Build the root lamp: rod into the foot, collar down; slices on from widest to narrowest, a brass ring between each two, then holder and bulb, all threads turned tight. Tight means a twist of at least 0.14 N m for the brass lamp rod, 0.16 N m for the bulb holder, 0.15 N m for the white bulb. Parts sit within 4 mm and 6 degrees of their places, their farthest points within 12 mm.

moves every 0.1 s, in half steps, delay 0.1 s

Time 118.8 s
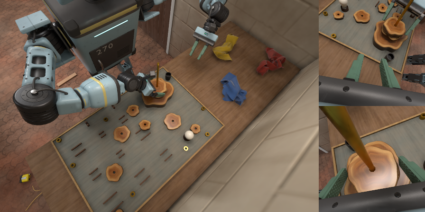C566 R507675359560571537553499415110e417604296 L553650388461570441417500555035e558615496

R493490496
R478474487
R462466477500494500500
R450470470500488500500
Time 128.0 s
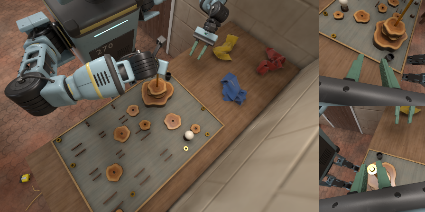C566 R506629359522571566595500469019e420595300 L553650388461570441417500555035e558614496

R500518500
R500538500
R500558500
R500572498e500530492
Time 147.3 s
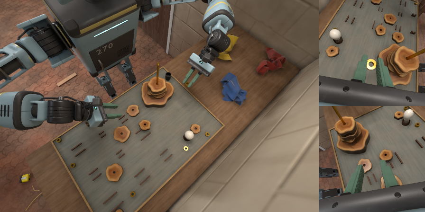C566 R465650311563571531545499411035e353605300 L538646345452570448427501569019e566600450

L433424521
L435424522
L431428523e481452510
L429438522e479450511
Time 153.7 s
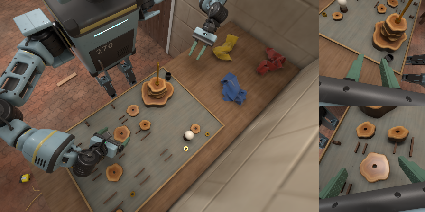C566 R460680294527571565592500462110e379617291 L553650388461570440417500555035e558613496

hold
hold
R507514516500500500487
R512530527
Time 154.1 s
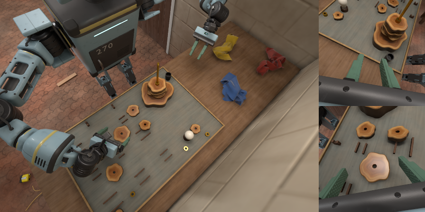C566 R460681294527571565592500461110e379617291 L553650388460570441417500556035e558613496

R511544525
R507550514
R503544507
R500532500
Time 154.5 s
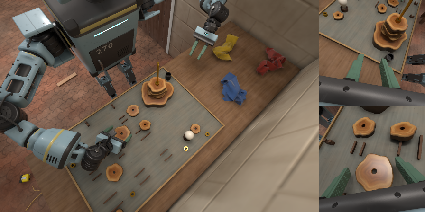C566 R462690299527571565592500462097e381621291 L553650388461570441417500555035e558613496

R498516500
hold
R500500500
hold
R500500500500500500460
R500500500500500500460
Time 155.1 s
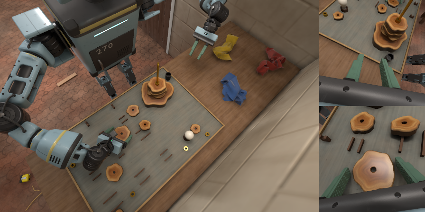C566 R462693299527571565592500462097e381624291 L553650388461570441417500556035e558613496

R500500500500500500460
R500500500500500500460
R500500500500500500490
R500500500500500500490
R502496500500500500490
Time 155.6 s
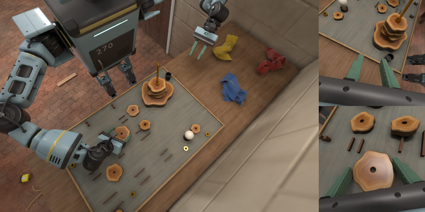C566 R462693299527571565592500462086e381624291 L553650388461570441417500556035e558613496

R501474502
R504448507e490470500
R515430522e494460501
R528424539
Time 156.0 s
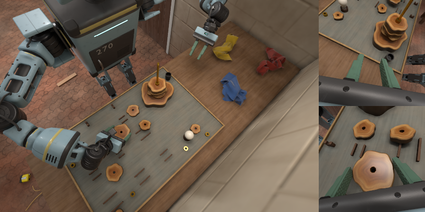C566 R463686300527571565592500461086e380620291 L553650388460570441417500556035e558613496

R540418550500500500500 L502500500
R542422557
R542420557
R542420559e522458503
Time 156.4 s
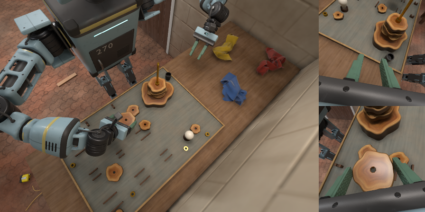C566 R471668312527571565592500461086e382612291 L553650388460570441417500556035e558613496

R542420559e530454505
R542422557e529458507
R544420558e535460508 L500500500
R542422557e535458510
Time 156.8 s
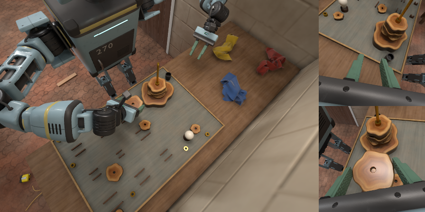C566 R481651324527571565592500461086e388603292 L553650388461570441417500556035e558613496

R542422557e536458513
R542420557500502498500e540458515
R544420558e539454519
R544424559
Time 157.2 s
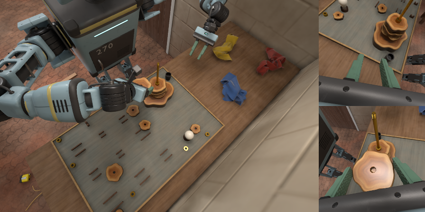C566 R490633337528571564592500461086e396593295 L553650388461570441417500556035e558613496

R547434564
R550450569
R550474569e558476526
R546494560e550484524
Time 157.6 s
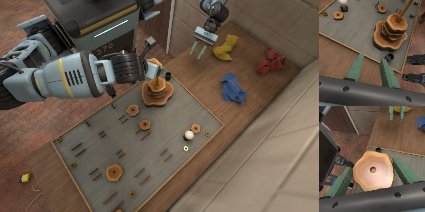C566 R501621352528571564592500461086e408585300 L553650388461570441417500556035e558614496

R530512540e534494514
R514522520e518504504
R504512507
R500510500
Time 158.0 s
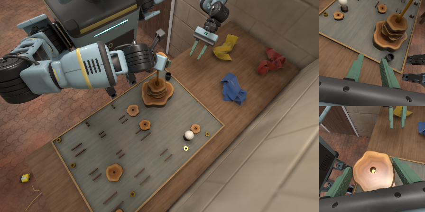C566 R506623359528571564592499460086e416583304 L553650388461570441417500556035e558613496

R500502500
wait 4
R498502500
R498508501
R500512500
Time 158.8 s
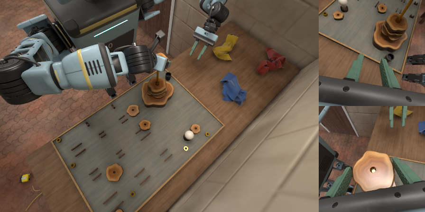C566 R506624359528571564592499460086e416583303 L553650388461570441417500556035e558613496

R500510500
R500506500
hold
hold
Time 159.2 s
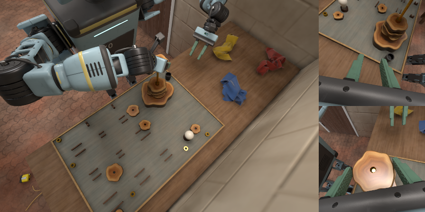C566 R506626360528571565592499460086e416584303 L553650388461570441417500556035e558613496

hold
R500502500
R500504500
R500510500
R500516500
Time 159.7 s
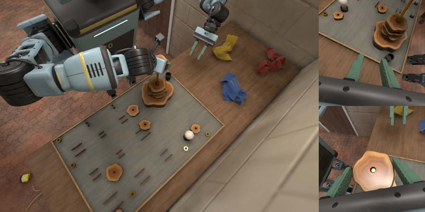C566 R506627360528571564592499460086e416585303 L553650388461570441417500555035e558613496

hold
hold
R500500500
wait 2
R500502500
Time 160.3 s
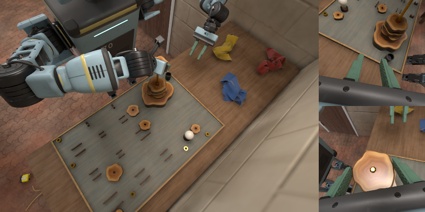C566 R506629360528571564592499460086e416586303 L553650388461570441417500556035e558613496

R500504500
hold
hold
hold
R500520500
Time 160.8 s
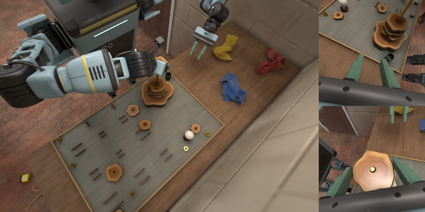C566 R506629360528571565592499460086e416586302 L553650388461570441417500556035e558613496

R500540500
R500560500e506520493
R500572498
R500584500
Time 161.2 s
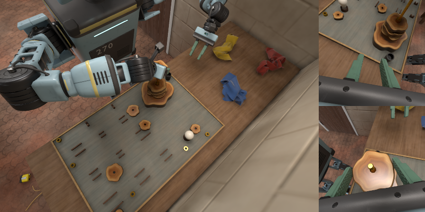C566 R506637360528571565592499461086e417589301 L553650388461570441417500555035e558613496

R500586500
R498576500
R498562500
R500546498
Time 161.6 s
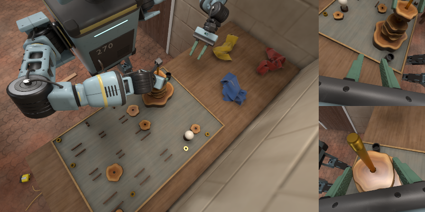C566 R506655360528571565592499461086e419598299 L553650388461570441417500555035e558613496

R500530500e506510499
R500514500e504502501
R500504500e500500500
Re500502500
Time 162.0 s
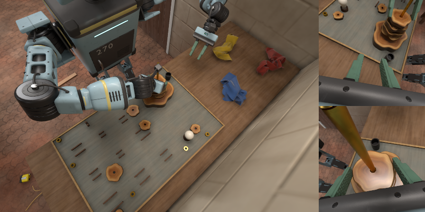C566 R506662360528571565592499461086e421601299 L553650388461570441417500555035e558614496

hold
hold
R500504500500500502514
hold
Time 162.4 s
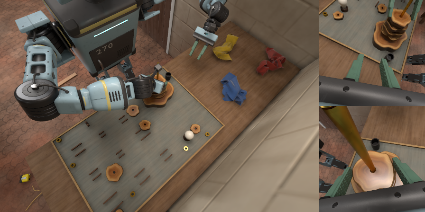C566 R506662360528571565592499461086e421601298 L553650388461570441417500556035e558613496

hold
hold
hold
hold
R499496496
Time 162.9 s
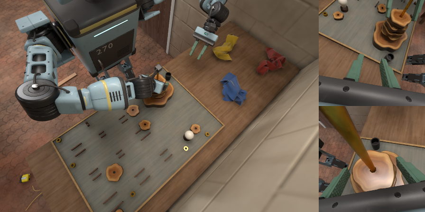C566 R506662360528571565592500461100e421601299 L553650388461570441417500556035e558613496

R494482482
R483466465500502500500
R467464447500504500500
R451474435500508500500e428488481
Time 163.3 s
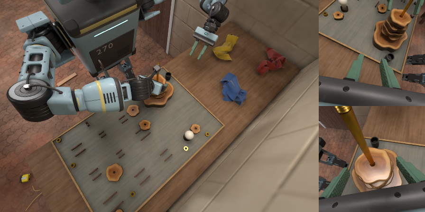C566 R503657354529571564591500460100e417600298 L553650388460570441417500556035e558613496

R439494428500510500500e416496480
R430512428500508500500e410510481
R429520428500508500500e409516485
R427522427500510500500e412522490
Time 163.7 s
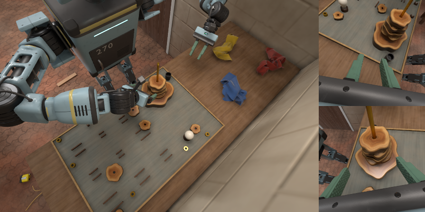C566 R489657339533571562588499453100e399600293 L553650388460570441417500556035e558613496

R427520427500510500500e413520496
R426520429500508500500e418522501
R429520428500508500500e421520506
R427524427501510502500e426524509
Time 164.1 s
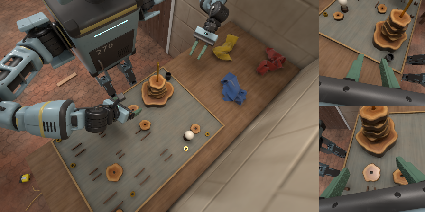C566 R473661323538571560585499447100e379604292 L553650388461570441417500556035e558614496

R427520427500510502500e427522514
R427522427500508502500e435520516
R429522428500508500500e441522517
R429520428500510500500e446520518
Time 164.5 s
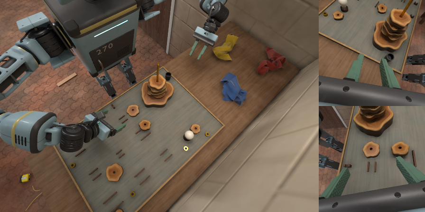C566 R457666307542571557581500441100e363609295 L553650388460570441417500555035e558614496

R427520427500510502500e450518519
R427520427500508502500e461512518
R429522428500508500500
R429520426498510500500
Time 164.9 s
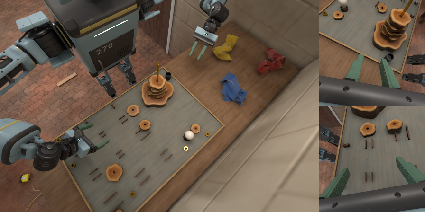C566 R440670290546571554576500435100e352614300 L553650388461570440417500555035e558613496

R427524427500510502500
R429520428500510500500
R429520428500510500500
R429520428500508502500
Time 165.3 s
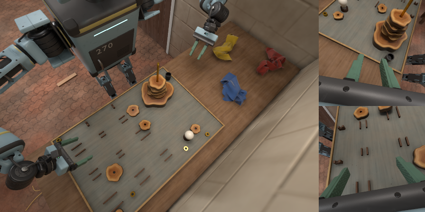C566 R424675274550571550571500430100e347617302 L553650388461570441417500555035e558613496

R431520433498508501500
R440518439498508500500e512500493
R452514452500506500500
R467508464
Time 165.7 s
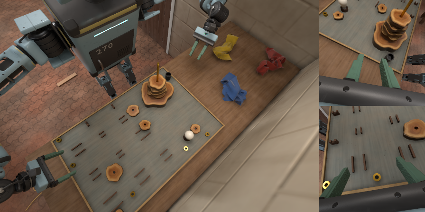C566 R410679260553571547567499425100e348618301 L553651388460570441417500555035e558613496

R482504481
hold
hold
hold
R507508506500502500460
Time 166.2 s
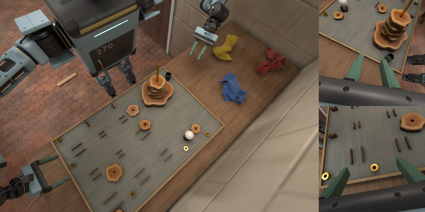C566 R406680257553571547566500425100e351619300 L553650388461570441417500555035e558614496

R514516511500502500460
R514520511500500500460
R510522509500500500460
R509524506500500500463
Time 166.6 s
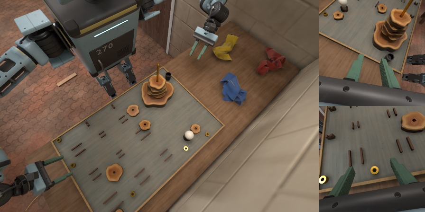C566 R408683258553571546566500425069e350619300 L553650388461570441417500555035e558614496

R505526505
R501526502
R500526500
R500526500
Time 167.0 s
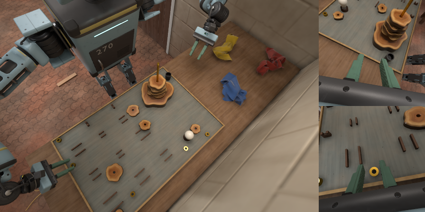C566 R410689260553571546566500425032e351621300 L553650388461570441417500556035e558614496

R500524500
R500514500
hold
hold
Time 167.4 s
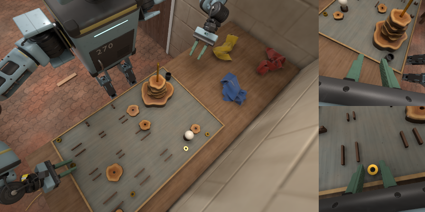C566 R410693260553571546566500425032e353623299 L553650388461570441417500556035e558614496

R500500500500500500468
hold
hold
hold
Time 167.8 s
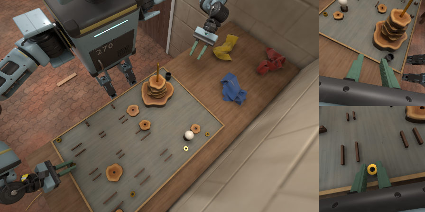C566 R410693260553571546566500425020e353623299 L553650388461570441417500556035e558614496

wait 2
R500494500
R502472500
R508450508
R528442529
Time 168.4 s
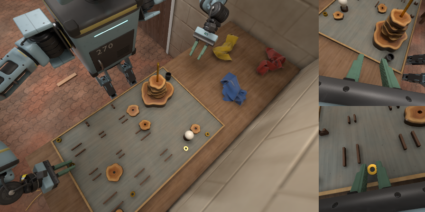C566 R410689260553571546566500425019e352622299 L553650388460570441417500556035e558614496

R548444550
R561448564e471480518
R566450569
R568450569
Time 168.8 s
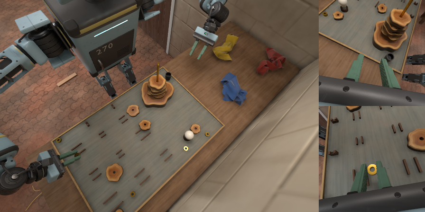C566 R421677271553571546566499425019e345618303 L553650388460570441417500556035e558613496

R568452571
R568450569
R568452569
R568452569e514478491
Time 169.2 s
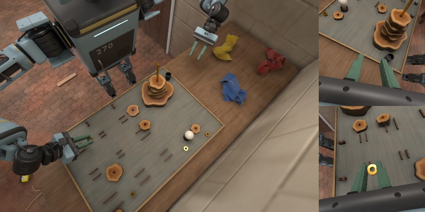C566 R436666287553571546566499425019e343616304 L553650388460570441417500556035e558613496

R568450569
R566450569
R566450569500498498500
R568452569
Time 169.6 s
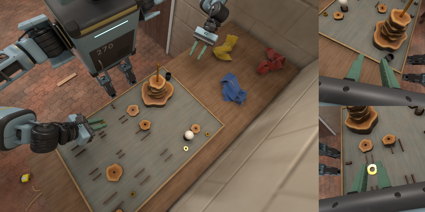C566 R451656302553571546566499425019e348611302 L553650388461570441417500556035e558614496

R568452569e545464484
R568452569e553454486
R568450569
R566454569
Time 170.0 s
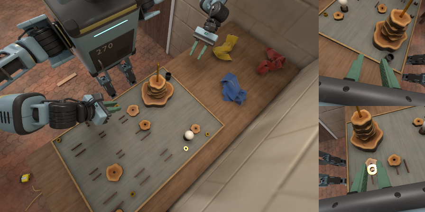C566 R466645317553571546566499425019e359603298 L553650388461570441417500556035e558613496

R566452569
R568450569e572446500
R568450569e575446505
R566452569e577446512
